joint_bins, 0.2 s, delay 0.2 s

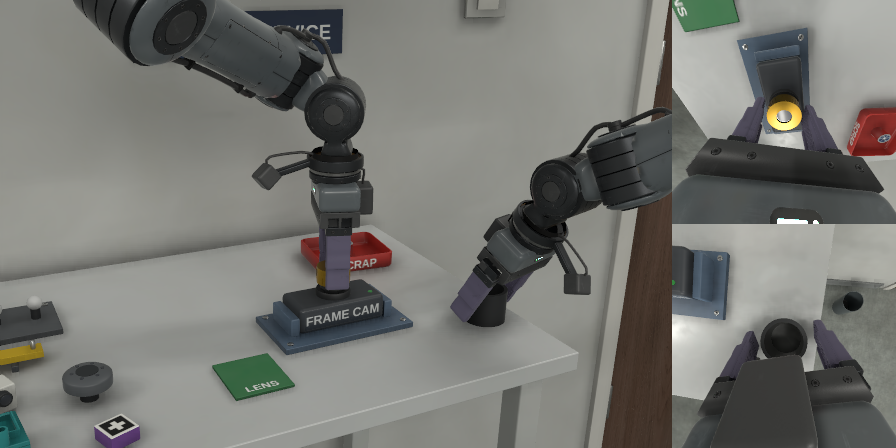R joints -29 8 -14 93 0 -32 0, 295 -172 827, 48 14 -87, 28 -96 0, 80. L joints 30 10 -66 68 -64 -54 12, 364 17 875, 0 -1 -100, 95 -33 0, 53. Torso joints 670. Base. Camera -474 452 1270, 84 -44 -33, -46 -89 2

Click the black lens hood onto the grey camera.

128 128 128 128 128 128 128 91 111 122 155 131 139 107 181 143 128 128 128 128
